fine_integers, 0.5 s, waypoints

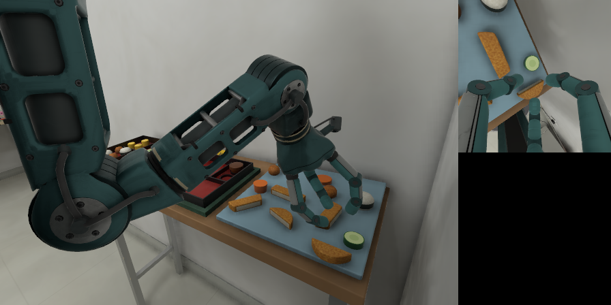R 341 -172 85, 10 -45 -89, -80 -56 20, 39, tips 0 -28 152, 24 14 153, -24 14 152. Base. Camera -25 -260 345, 71 60 -38, 61 -78 -9
34124,-17232,8496,24513,-12088,4195,3913,0,-2787,15248,2409,1391,15278,-2417,1396,15204,0,0,0

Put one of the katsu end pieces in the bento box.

30519,-18046,6173,22135,-22055,254,3917,0,-2789,15243,2339,1335,15279,-2417,1351,15205,48,0,-9
